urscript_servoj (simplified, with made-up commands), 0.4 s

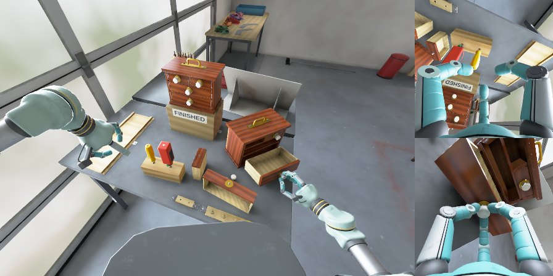R joints -18 35 3 92 -63 25 141, 453 -370 853, 90 35 -25, 43 -77 48, 17, tips 0 -16 145, 13 9 145, -15 9 145. L joints 67 58 -61 119 108 -106 25, 485 269 1066, 28 -14 -95, -40 88 -25, 43, tips 0 30 132, 26 -14 132, -25 -15 132. Torso joints 474. Base. Head -4 47. Camera 104 -6 1510, 68 -5 -73, -7 -100 0
right: servoj([-0.3207, 0.6194, 0.0507, 1.6125, -1.0977, 0.4303, 2.4575])
right: rq_move(225)
right: set_thumb([0.000, -0.016, 0.145])
right: set_index([0.013, 0.009, 0.145])
right: set_middle([-0.015, 0.009, 0.145])
left: servoj([1.1695, 1.0189, -1.0651, 2.0779, 1.8907, -1.8498, 0.4407])
left: rq_move(178)
left: set_thumb([0.000, 0.030, 0.132])
left: set_index([0.026, -0.014, 0.132])
left: set_middle([-0.025, -0.015, 0.132])
set_torso([0.474])
set_base([0.000, 0.000, 0.0000])
set_head([-0.0696, 0.8203])

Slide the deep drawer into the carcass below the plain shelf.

right: servoj([-0.2535, 0.5315, 0.0960, 1.5107, -1.0780, 0.5747, 2.2621])
right: rq_move(212)
right: set_thumb([0.000, 0.011, 0.127])
right: set_index([-0.021, -0.012, 0.113])
right: set_middle([0.020, -0.010, 0.114])
set_base([0.000, 0.000, -0.0003])
set_head([-0.0710, 0.8203])
